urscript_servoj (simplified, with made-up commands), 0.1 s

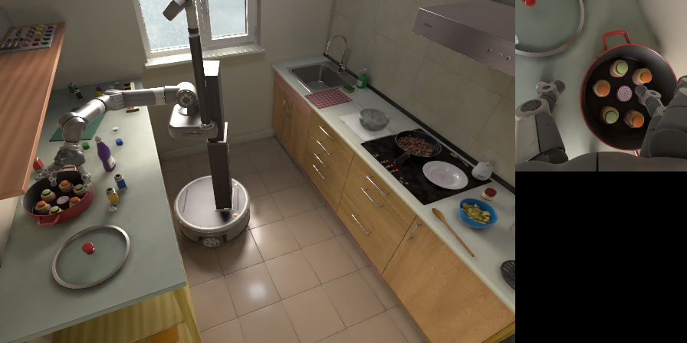R joints -10 86 104 82 -129 91 73, 514 618 153, 21 47 -86, 97 -18 14, 128, tips 0 -78 176, 30 125 157, 0 74 178, -30 125 157. Torso joints 802. Base. Camera -294 1589 1122, -3 -73 -68, -100 4 0
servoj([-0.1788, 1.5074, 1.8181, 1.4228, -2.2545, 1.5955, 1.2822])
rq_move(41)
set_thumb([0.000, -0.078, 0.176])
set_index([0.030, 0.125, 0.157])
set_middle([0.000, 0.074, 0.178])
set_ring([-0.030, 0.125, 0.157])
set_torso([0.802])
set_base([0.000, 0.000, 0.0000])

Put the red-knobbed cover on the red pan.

servoj([-0.1993, 1.5060, 1.8155, 1.4115, -2.2622, 1.5877, 1.3051])
rq_move(67)
set_thumb([0.000, -0.072, 0.176])
set_index([0.030, 0.124, 0.156])
set_middle([0.000, 0.062, 0.178])
set_ring([-0.030, 0.125, 0.156])
set_base([0.000, 0.000, -0.0001])
